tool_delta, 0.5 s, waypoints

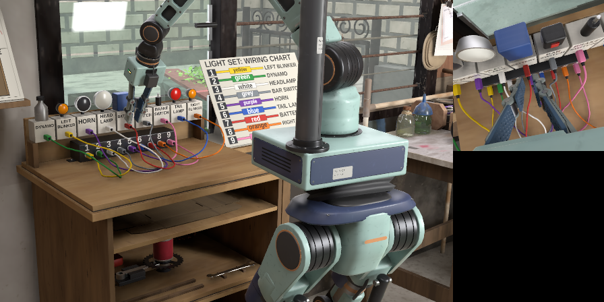R -262 391 1834, -27 90 34, 80 1 60, 19. Camera 530, 0 26 97, 100 -1 0

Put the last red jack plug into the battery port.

R438499402499499499541
